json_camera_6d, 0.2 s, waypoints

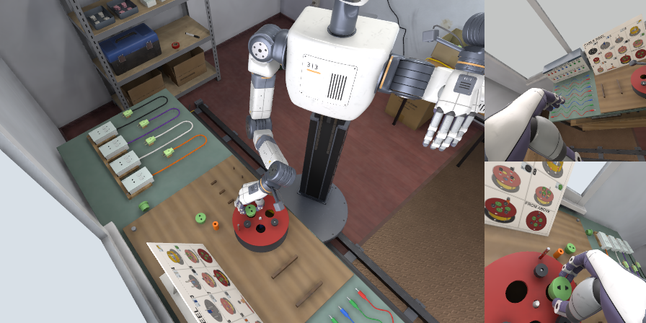R 31 174 1176, 4 58 81, -100 7 0, 34, tips 15 22 124, 24 71 125, 7 71 125, -10 42 56, -22 42 51. L 462 -87 775, 7 58 81, 46 -74 49, 96, tips 15 12 123, 21 -106 124, 4 -106 125, -13 -107 122, -28 -104 102. Base. Camera 1177, -7 -58 -81
{"right": {"position": [0.031, 0.174, 1.176], "rotation": [0.057, 0.809, -0.585, -0.997, 0.072, 0.002], "gripper": 0.034, "thumb": [0.015, 0.022, 0.124], "index": [0.024, 0.071, 0.125], "middle": [0.007, 0.071, 0.125], "ring": [-0.010, 0.042, 0.056], "little": [-0.022, 0.042, 0.051]}, "left": {"position": [0.462, -0.087, 0.775], "rotation": [-0.887, -0.337, 0.316, 0.457, -0.740, 0.493], "gripper": 0.096, "thumb": [0.015, 0.012, 0.123], "index": [0.021, -0.106, 0.124], "middle": [0.004, -0.106, 0.125], "ring": [-0.013, -0.107, 0.122], "little": [-0.028, -0.104, 0.102]}, "base": [0.000, 0.000, 0.000]}

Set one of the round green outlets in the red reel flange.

{"right": {"position": [0.031, 0.176, 1.179], "rotation": [0.058, 0.809, -0.585, -0.997, 0.073, 0.002], "gripper": 0.019, "thumb": [0.016, 0.039, 0.120], "index": [0.023, 0.062, 0.123], "middle": [0.006, 0.061, 0.122], "ring": [-0.010, 0.041, 0.057], "little": [-0.021, 0.040, 0.052]}, "left": {"position": [0.462, -0.087, 0.775], "rotation": [-0.887, -0.337, 0.316, 0.457, -0.740, 0.493], "gripper": 0.096, "thumb": [0.015, 0.012, 0.123], "index": [0.021, -0.106, 0.124], "middle": [0.004, -0.106, 0.125], "ring": [-0.013, -0.107, 0.122], "little": [-0.028, -0.104, 0.102]}, "base": [0.001, 0.000, 0.001]}
